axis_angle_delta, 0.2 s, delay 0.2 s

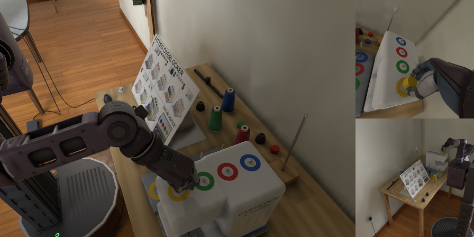R 418 -568 291, 1 -1 -100, 81 -59 1, 25, tips 13 20 104, 20 57 106, 5 57 105, -8 36 47, -18 35 43. Base. Camera 319 -825 769, 26 65 -72, 92 -39 -2

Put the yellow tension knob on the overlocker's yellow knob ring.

position: 0.0 0.0 -0.1; rotation: -0.23 -0.96 0.13 0.1; gripper: 0.9; thumb: 0.1 1.1 -0.2; index: -0.1 -0.9 -0.2; middle: 0.0 -0.3 -0.1; ring: 0.0 -0.1 0.1; little: 0.0 0.0 0.0
base: 0.0 0.0 0.0
